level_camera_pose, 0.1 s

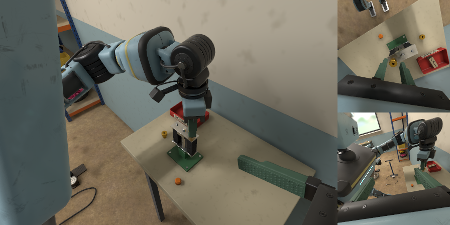R 46 217 90, -68 29 68, 71 0 71, 110. L 37 376 353, 0 100 0, -2 0 100, 33. Base. Camera 541, -5 67 74, 100 7 0
R511554273432529568571500571110 L509594338500600500498500600033 B500500500

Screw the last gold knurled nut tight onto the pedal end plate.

L507590342500600500479500598036
